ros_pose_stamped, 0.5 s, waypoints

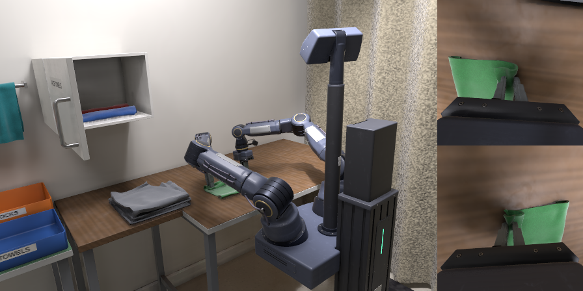R 575 -113 21, -17 0 -99, -99 1 17, 11. L 579 109 21, -17 0 -99, 99 0 -17, 16. Base. Camera -684 951 665, 78 -56 -28, -59 -80 -6
right_pose: {position: {x: 0.5746, y: -0.1133, z: 0.0209}, orientation: {x: 0.702, y: -0.707, z: -0.060, w: 0.058}}
right_gripper: {position: 0.0109}
left_pose: {position: {x: 0.5792, y: 0.1091, z: 0.0212}, orientation: {x: -0.706, y: -0.704, z: 0.059, w: 0.058}}
left_gripper: {position: 0.0165}
base: {forward: 0.0000, left: 0.0000, turn_left: 0.000}

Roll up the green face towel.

right_pose: {position: {x: 0.5742, y: -0.1130, z: 0.0187}, orientation: {x: 0.702, y: -0.707, z: -0.061, w: 0.059}}
right_gripper: {position: 0.0088}
left_pose: {position: {x: 0.5794, y: 0.1094, z: 0.0196}, orientation: {x: -0.706, y: -0.704, z: 0.059, w: 0.059}}
left_gripper: {position: 0.0122}
base: {forward: 0.0000, left: -0.0001, turn_left: 0.000}
